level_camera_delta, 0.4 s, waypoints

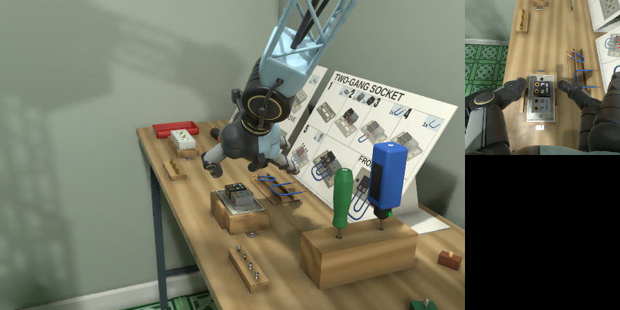R 7 346 850, -20 75 64, 95 -2 31, 58, tips 0 -41 175, 30 124 158, 0 40 178, -30 124 158. Camera 459, 0 35 94, 100 0 0

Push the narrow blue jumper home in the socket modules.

R501497501500500500500t500500500i500501499m500501500r500501499
